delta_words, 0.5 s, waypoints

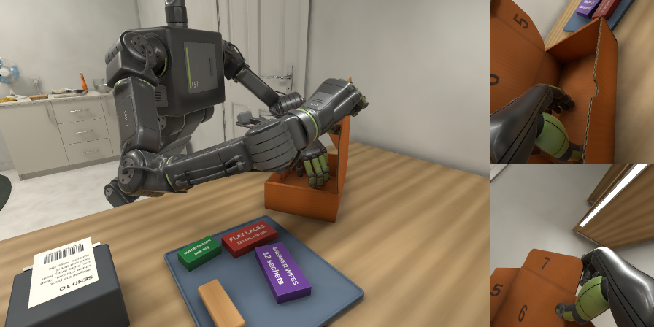R 197 109 528, 67 41 61, 40 -90 17, 38, tips 16 11 124, 15 83 125, 6 44 74, -10 41 66, -21 39 59. L 167 331 687, 14 99 2, -24 1 97, 70, tips 15 -4 124, 21 -87 125, 4 -89 125, -12 -90 121, -27 -91 109. Base. Camera 349, -1 38 93, 100 3 0

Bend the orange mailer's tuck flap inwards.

R left 8 down 1 tipnear 9 ccw 5 tipright 8t497500500i500500500m500500500r500500500l500500500 L left 1 down 19 away 2 tipaway 1 close 9t501496501i501495500m500501500r500500500l500498499 B500500500
